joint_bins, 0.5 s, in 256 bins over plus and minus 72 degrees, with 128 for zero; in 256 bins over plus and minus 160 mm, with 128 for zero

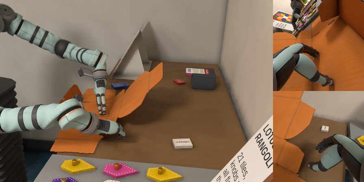R joints 54 27 -1 57 82 -73 26, 686 -211 45, -5 63 -78, 100 7 -1, 39, tips 13 13 104, 18 65 106, 4 65 105. L joints 61 31 -44 76 91 -71 -6, 581 45 14, 1 -2 -100, -39 92 -2, 76, tips 13 4 104, 18 -86 105, 3 -85 105. Torso joints 194. Base. Camera 877 -1057 556, -12 92 -38, 99 14 2

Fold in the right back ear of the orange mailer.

135 119 126 114 125 136 123 132 128 128 128 128 128 128 128 129 128 128 128 128 128 128 128 128 193 127 128 128 128 128 128 129 128 129 128 128 128 128
